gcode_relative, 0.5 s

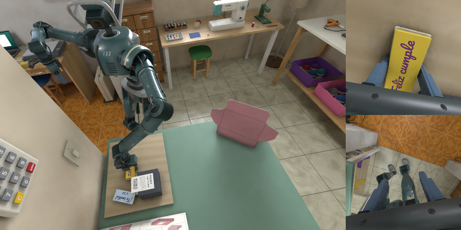R 331 -213 1139, 0 0 -100, -17 -99 0, 60. L 419 389 821, 1 1 -100, -75 66 0, 54. Base. Camera 492 856 1727, -45 -45 -78, -63 77 -8

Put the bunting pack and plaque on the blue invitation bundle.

T2 G91 G1 X-7.7 Y-8.2 Z63.2 A-0.4 B0.2 C1.0 S52.6
